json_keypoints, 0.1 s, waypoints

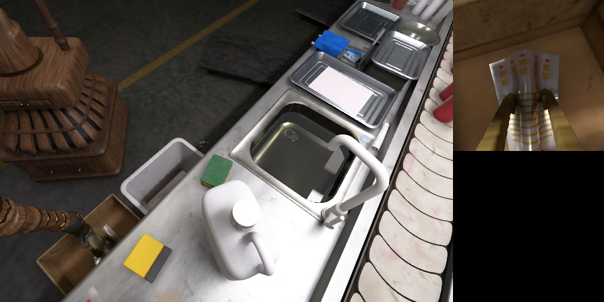R 701 208 28, 23 17 -96, 59 -81 0, 66. Camera 939 731 1409, -50 14 -86, 13 99 8
{"arm": {"points": [673.1, 187.9, 143.3, 676.2, 243.0, 28.5, 726.4, 173.5, 28.5]}}

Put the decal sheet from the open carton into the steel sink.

{"arm": {"points": [672.7, 188.0, 142.9, 679.0, 238.9, 28.0, 723.6, 177.6, 28.2]}}
